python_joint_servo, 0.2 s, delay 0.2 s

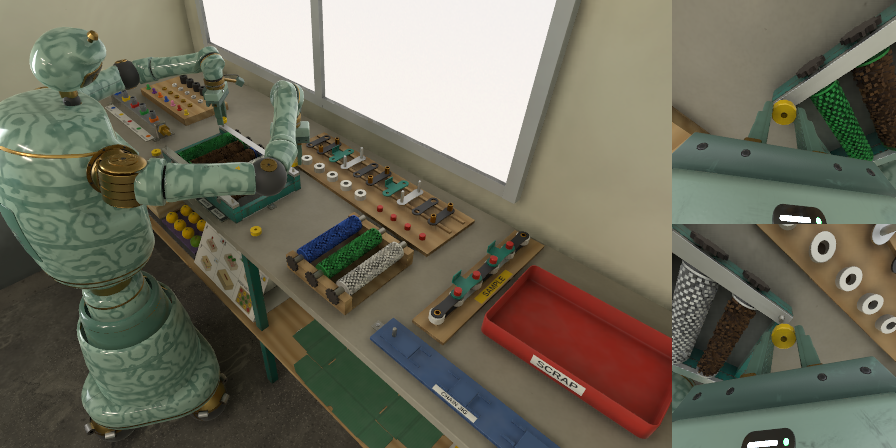R joints 89 35 -67 85 128 -133 -134, 568 -213 108, 0 0 -100, 76 -65 0, 31. L joints 93 33 -77 82 -139 121 136, 576 197 89, 0 -1 -100, -76 -65 1, 31. Torso joints 266. Base. Camera -142 -1180 888, 51 56 -66, 73 -68 -2
right.servo_j([1.549, 0.607, -1.162, 1.480, 2.228, -2.323, -2.334])
right.gripper.move(0.031)
left.servo_j([1.624, 0.580, -1.337, 1.433, -2.424, 2.112, 2.382])
left.gripper.move(0.031)
torso.move(0.266)
base.move(0.000, 0.000, 0.000)

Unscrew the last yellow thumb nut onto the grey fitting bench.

right.servo_j([1.469, 0.840, -1.115, 1.629, 2.236, -2.290, -2.375])
right.gripper.move(0.022)
left.servo_j([1.686, 0.402, -1.378, 1.067, -2.403, 2.083, 2.213])
left.gripper.move(0.022)
